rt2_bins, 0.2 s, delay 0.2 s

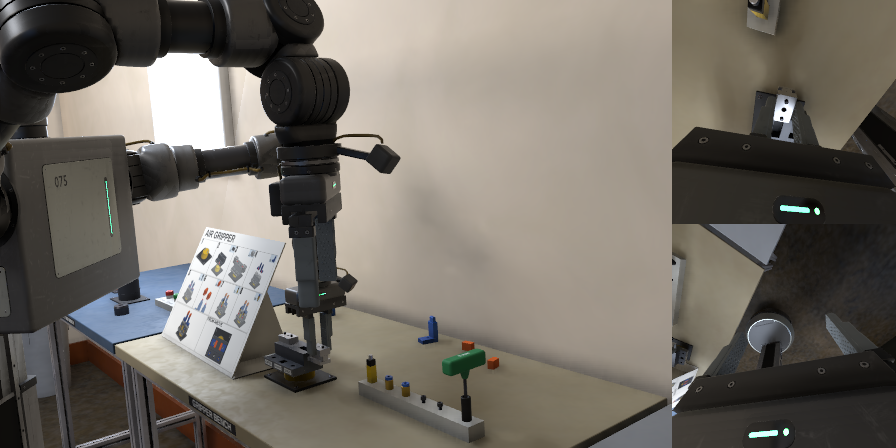R 561 -293 332, 0 0 -100, 0 -100 0, 110. L 450 237 86, 0 0 -100, -71 -71 1, 24. Base. Camera 704 -1038 500, -16 98 -14, 99 15 -7

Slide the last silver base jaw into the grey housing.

0 128 128 128 128 128 128 0 127 130 128 128 128 128 255 128 128 128
